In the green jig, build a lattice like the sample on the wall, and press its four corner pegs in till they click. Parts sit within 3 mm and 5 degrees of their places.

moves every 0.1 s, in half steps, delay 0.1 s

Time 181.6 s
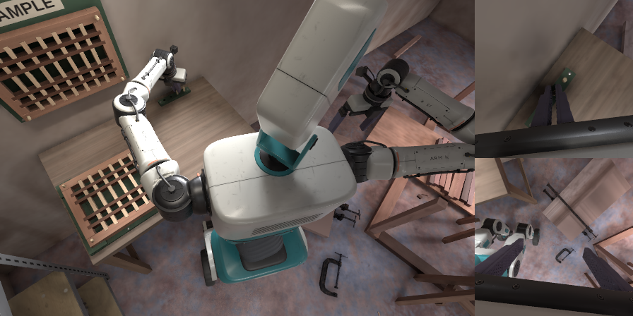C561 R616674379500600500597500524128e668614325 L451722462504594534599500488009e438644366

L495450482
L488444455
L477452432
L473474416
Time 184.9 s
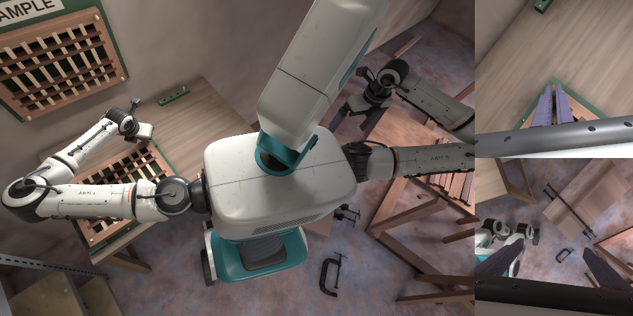C561 R616674379500600500597500524128e668614325 L429719389503594534599501488018e400640297

L500502500
L500496500
L502480504
L501468508
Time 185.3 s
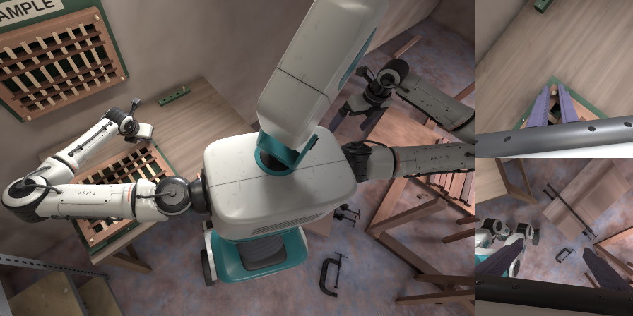C561 R616674379500600500597500524128e668614325 L429718389503594534599501488019e400640297

L502478504
hold
hold
L500500500500500500483
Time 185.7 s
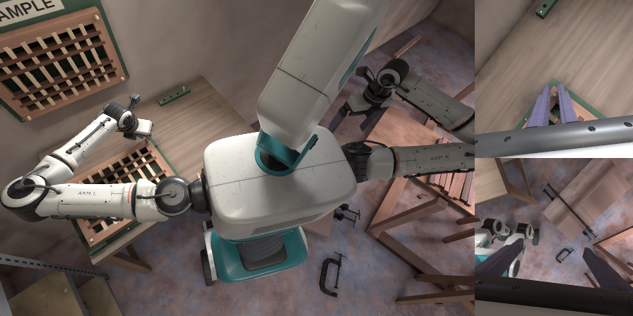C561 R616674379500600500597500524128e668614325 L429715390503594534599501488017e400640297

hold
hold
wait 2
L500508500
L500516500
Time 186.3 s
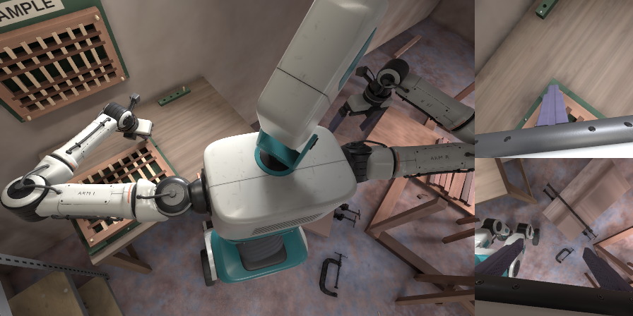C561 R616674379500600500597500524128e668614325 L429715390503594534599501488000e400640297

L500520502
L500524502
L500536498e499500510
L498544498e499500512
